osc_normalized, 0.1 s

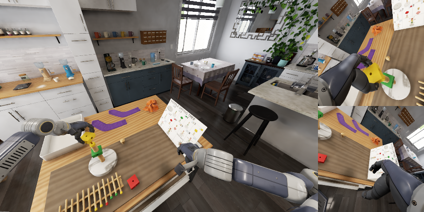R 364 -121 1192, 0 0 -100, 97 26 0, 70, tips 15 5 125, 24 90 126, 6 89 125, -10 40 66, -22 39 60. L 497 413 1196, 0 0 -100, -98 19 0, 51, tips 16 -13 124, 24 -79 125, 7 -79 125, -10 -43 56, -22 -42 51. Base. Head 0 37. Camera 120 1 1706, 79 0 -61, 0 -100 0

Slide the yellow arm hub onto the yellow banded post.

[0.000, 0.000, 0.000, 0.000, 0.000, 0.000, -0.45, 0.000, 0.000, 0.000, 0.000, 0.000, 0.000, 0.000, 0.000, 0.000, 0.000, 0.000, 0.000, 0.000, 0.000, 0.000, 0.009, 0.004, -0.033, 0.014, -0.014, 0.001, 0.25, 0.000, 0.000, 0.000, 0.000, 0.000, 0.000, 0.000, 0.000, 0.000, 0.000, 0.000, 0.000, 0.000, 0.000, 0.000, 0.000, 0.000, 0.000, 0.000, 0.000]
